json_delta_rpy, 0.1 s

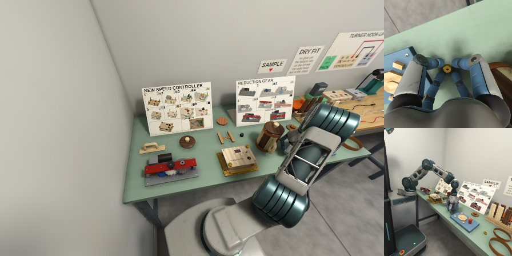R 262 -565 18, 0 0 -100, 96 29 0, 31, tips 0 -25 158, 25 0 157, 0 25 158, -25 0 158. Base. Camera 15 133 699, 65 -26 -71, -37 -93 0

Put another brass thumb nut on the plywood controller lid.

{"arm": {"grip": 0.15, "thumb": {"thumb_x": 0.0, "thumb_y": 5.9, "thumb_z": 0.0}, "index": {"index_x": -4.3, "index_y": 0.0, "index_z": 0.9}, "middle": {"middle_x": 0.0, "middle_y": -6.0, "middle_z": -0.2}, "ring": {"ring_x": 6.2, "ring_y": 0.0, "ring_z": -0.2}}}
